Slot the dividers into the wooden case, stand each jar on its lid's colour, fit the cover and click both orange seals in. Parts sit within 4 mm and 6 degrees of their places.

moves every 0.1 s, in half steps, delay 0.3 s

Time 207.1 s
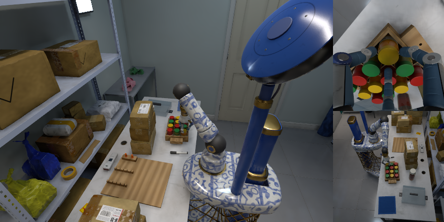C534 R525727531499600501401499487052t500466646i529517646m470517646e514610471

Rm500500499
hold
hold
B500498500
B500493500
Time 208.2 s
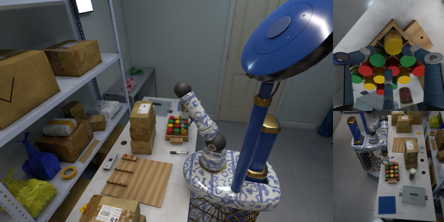C534 R527722535499600501401500487057t500464647i531518647m468518646e516608472

B498463500
B497460500
B497457500
B497454500
B497451499
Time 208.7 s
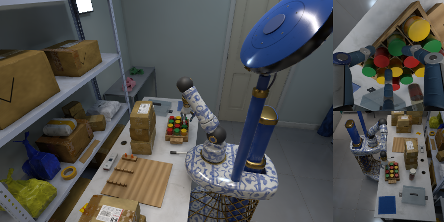C534 R532722552499600501401500487057t500464647i531518647m468518646e520608488

B497450499
B497448500
B496447500
B496446500
B496446500
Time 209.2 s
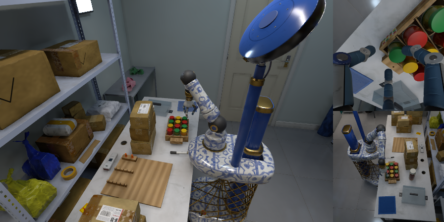C534 R539722577499600501401500487057t500464647i531518647m468518646e528608513

B497446500
B497446500
B496447500
B496448500
B497450500
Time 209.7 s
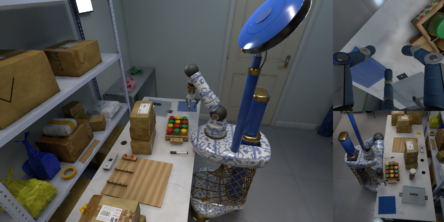C534 R548722605499600501401500487057t500464647i531518647m468518646e536608542

B497452500
B497455500
B497458499
B497460499
B498464500
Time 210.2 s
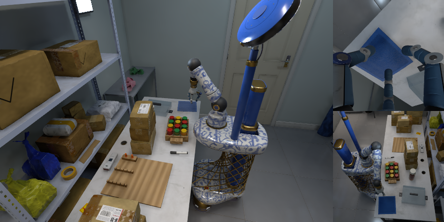C534 R555722633499600501401500487057t500464647i531518647m468518646e544608569

B498468500
B498472500
B498476500
B499480500
B499485500
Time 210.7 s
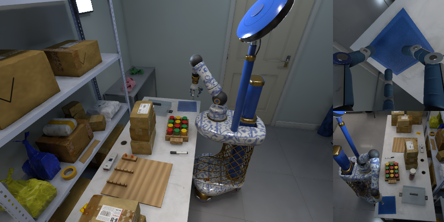C534 R562722653499600501401500487057t500464647i531518647m468518646e550608590

B499490500
B500494500
hold
hold
hold
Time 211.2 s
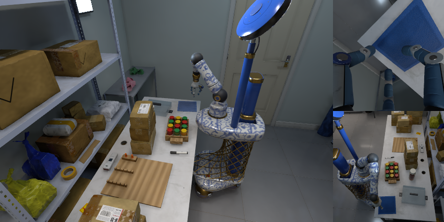C534 R565722663499600501401499487057t500464647i531518647m468518646e553608599

hold
hold
R490484499500494500500t500506499i496497500m504498500
R476468496500488500500
R451462490500482500500t500505500i496497500
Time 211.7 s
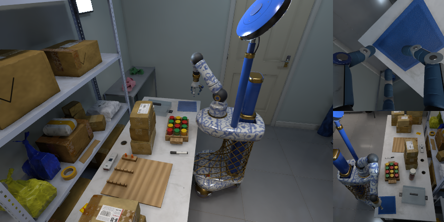C534 R565722663499600501401500487057t500464647i531518647m468518646e553608600

R429466485500476500500t500499500i499500500m501500500
R414474484500472500500t500504499i494497498m505497499
R404484482500470500500t500501500i498499500m501499500e475504472
R400492481499468499500t500503499i496498499m503498499
R398498480500468500500t500509498i490494497m510494497
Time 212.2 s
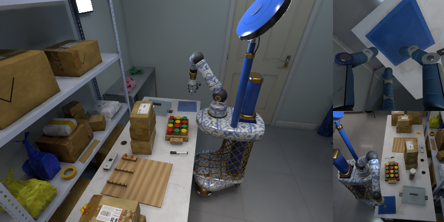C534 R554714661499600501404500474047t500469646i528516646m472516646e553605594

R400500481500470500500t500499501i501501501m500500501
R401500482500470500500
R400502481499470501500e469524491
R401504480499470501500e465528493
R401506480500470500500e467530496
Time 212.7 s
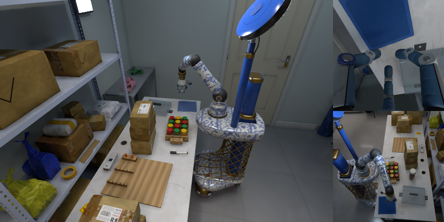C534 R527712656500600501415501447032t500475645i520511645m479512645e545608588

R401506482501470501500e469534500
R401506482500470503500e469538503
R401508480499470501500e466544505
R403514481500468500500
R404520482501470501500
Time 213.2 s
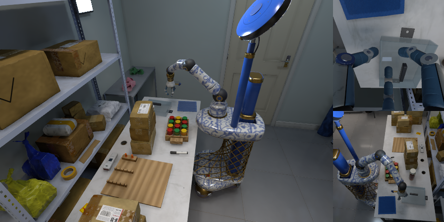C534 R500713651501600501434501424043t500470647i525515647m474515647e536616586

R414530484500472503500
R428538487499474501500
R451538493499480501500
R472534497500486503500
R489520500
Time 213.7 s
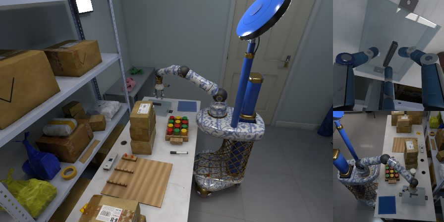C534 R473718646501600500459501409043t500470647i525515647m474515647e527632590

hold
hold
hold
hold
R500512497t500501500i499499500m501500500
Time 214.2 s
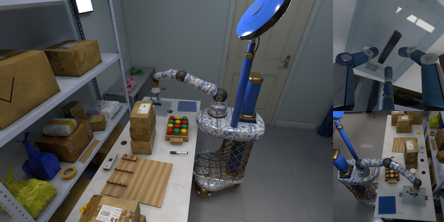C534 R465725645500600500469500405043t500470647i525515647m474515647e524640592

R500526494500498500500t500506498i494496498m506496498
R499536496t500502500i499499500m501499500
R499538499
R501532499
R501522499
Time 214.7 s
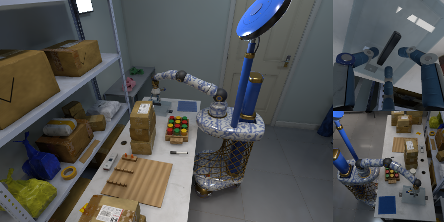C534 R465728644500600500470500405040t500472647i524514646m476514646e523641592

R500510500
hold
R500500500
hold
Rt500503500i497499500m502499500
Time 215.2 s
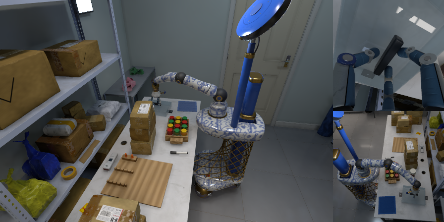C534 R465735644500600500470500405039t500472647i524514647m476514647e522645593

Rt500509500i493496500m507496500
Rt500505500i497498500m504498500
Rt500511496i486492494m514492494
Rt500503500i498499500m502499500
Ri497498501m499501501
Rt500498501
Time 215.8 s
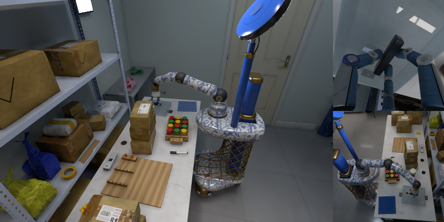C534 R465735644500600500470500405028t500479647i519511647m480511647e522645593

Rt500506497i494495497m506495497
Rt500521489i477485484m525485484
Rt500533478i464478466m538478467
R500496500t500536474i465477464m535478466
R501480499500504500500t500537473i472477470m526478473
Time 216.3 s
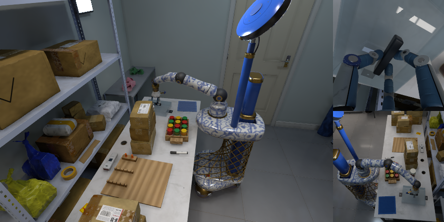C534 R465735644500600500470500405020t500481646i514509646m485510645e522645593

R504460493500508500500t500536474i470477467m528478469e502476484
R516440479500516500500t500535475e507450468
R527430465500526500500e514430455
R537428449500532500500
R546434438500534500500
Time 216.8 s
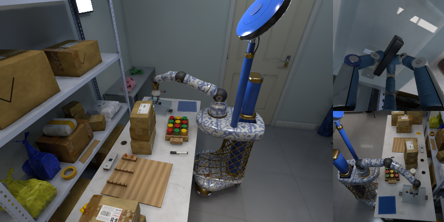C534 R466730643500600500466500406009t500483645i505509642m495509641e522642591

R551442430499536499500
R554450427499536499500
R553456425500536497500
R553460423500536497500
R553466420499534499500e550448437
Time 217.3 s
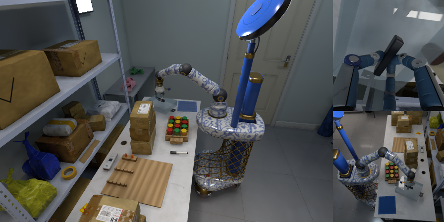C534 R478713627499600500438499421009t500483645i505509642m495509641e530620575

R553470417499534499500e553454439
R550476414499536499500e557458444
R549480413499536499500
R543482410499536499500
R540484407500536497500
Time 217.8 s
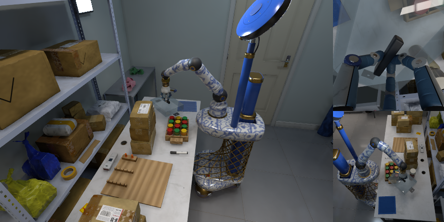C534 R492704605499600500416499446009t500483645i505509642m495509641e544604558

R537486407500534497500
R537490407499534499500e561478468
R537494407499536499500
R536502405499536499500
R533512414499532499500
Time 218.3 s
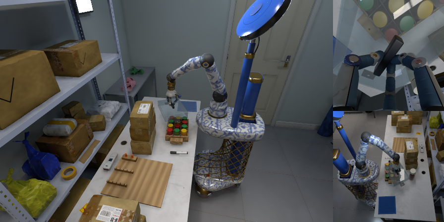C534 R503701580500600500403500477009t500483645i505509642m495509641e561595546

R526522427500528500500
R519528448499522499500
R511528472499516499500
R504516490
R503502497499502501500
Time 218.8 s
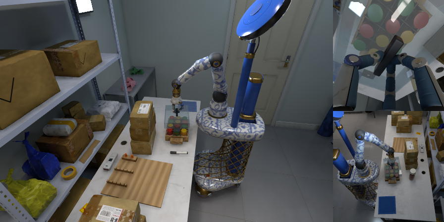C534 R512704557500600501400500507009t500483645i505509642m495509641e574591540

hold
hold
R497510503499500499500
R499526504500502497500e472516480
R500540506500502497500e465520476
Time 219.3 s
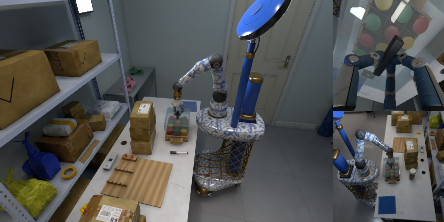C534 R513708554500600500401500512008t500483645i505509642m495509641e573592537

R501546504
R500538503
R501524501
R503512500
hold
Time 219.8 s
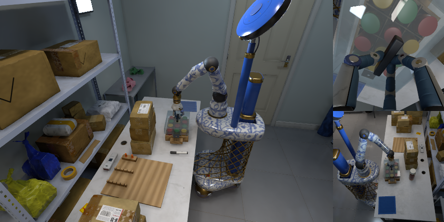C534 R513717555501600500401501513008t500483645i505509642m495509641e566596533

hold
hold
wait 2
R500500500
R497504500
R497508500
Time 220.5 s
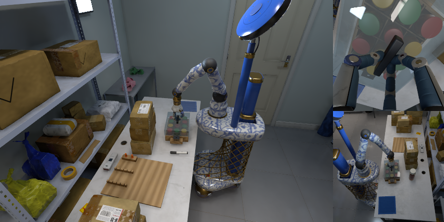C534 R513720555501600500401501513008t500483645i505509642m495509641e563598532

R500508500
R503508500
R501508501
R500508500
R500508500
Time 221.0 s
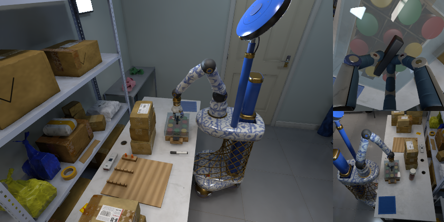C534 R513722555501600500401501513008t500483645i505509642m495509641e561599532

R500508500
R500508500
R500506500
R500502500
R500498500
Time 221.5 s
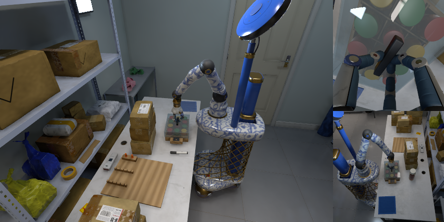C534 R513725555501600500401501514008t500483645i505509642m495509641e559600532

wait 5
R500500500t500526484i477483479m522483480
Rt500508496i492494495m507494495
Rt500499500i501500500m499500500
Rt500499500i501501500m499501500
Rt500499500i501501500m499501500
Rt500499500i501501500m499501500
Rt500498500i502501500m498501500
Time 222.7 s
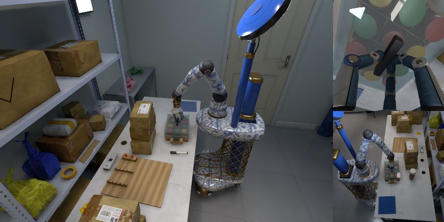C534 R513726555501600500401501513011t500482646i506509642m494509641e558600532

hold
Rm499500500
Ri505501501m495500502
R501496501t500499501i508501503m492500504
R501486501t500498501i508500503m491501504
R500474500
R500462500
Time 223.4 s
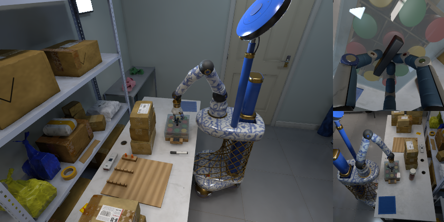C534 R513726555501600500401501513019t500479646i511512643m490511642e558600532

R500456500i502500500
R500464500i502501501m498500501
R500474500i502501501m497500501
R500486500i502500501
hold
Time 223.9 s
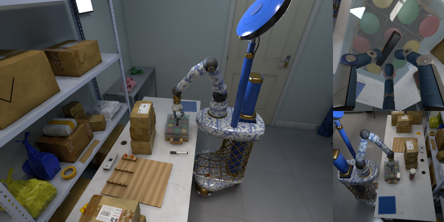C534 R513717555501600499401501513028t500477647i518511646m482512646e564597534

hold
hold
B500503500
B501508500
B501513500
B501518500
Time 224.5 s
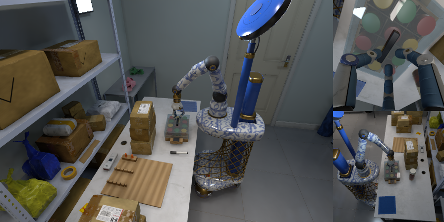C534 R513714555501600500401501513030t500477647i520511647m480512647e567595535

B501522500
B502527500
R500500500 B502532500
B502536500
B503539501
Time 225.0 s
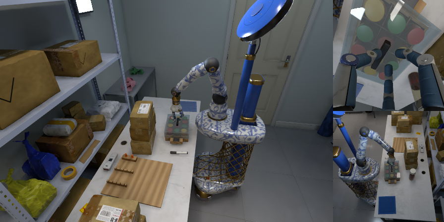C534 R510714546501600500401501513030t500477647i520511647m480512647e565595527

B503542501
B503545500
B503548500
B504550500
B504552500
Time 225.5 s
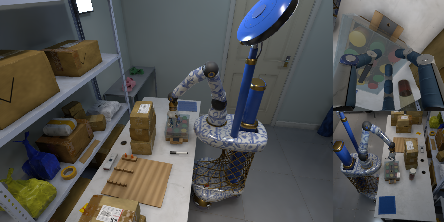C534 R504715526501600500401501513030t500477647i520511647m480512647e559595507

B503553500
B503554501
B504554501
B504553500
B503552500
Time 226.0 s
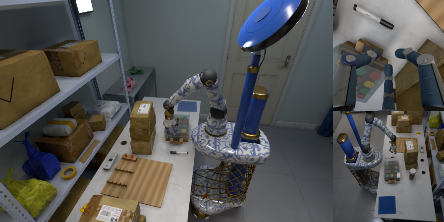C534 R496715498501600500401501513030t500477647i520511647m480512647e551595481

B503552500
B504550500
B504548500
B503545501
B502542501
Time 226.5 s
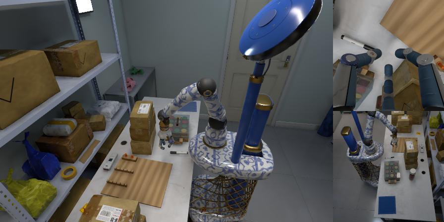C534 R488714470501600500401501513030t500477647i520511647m480512647e543595452

B502538500
B502535500
B502531500
B502526500
B502521500
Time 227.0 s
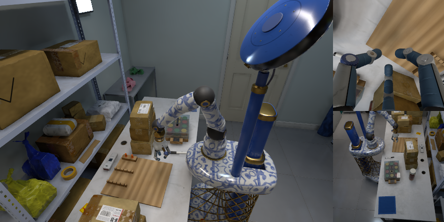C534 R481715447501600500401501513030t500477647i520511647m480512647e536595429

B501517500
B501513500
B501507500
hold
hold
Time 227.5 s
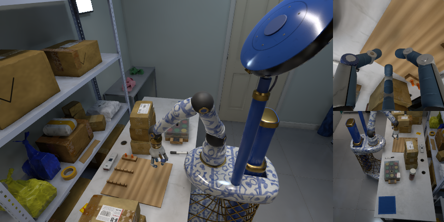C534 R477715435501600500401501513030t500477647i520511647m480512647e532595415

hold
hold
hold
R500480500
R499458501500502500500
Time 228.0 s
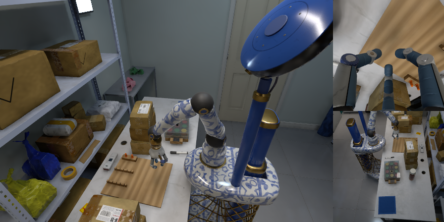C534 R477715434501600500401501513030t500477647i520511647m480512647e531595414

R489452511500512500500
R474458522500524500500
R462474532500534500500
R455488539500536500500
R450500541500536500500
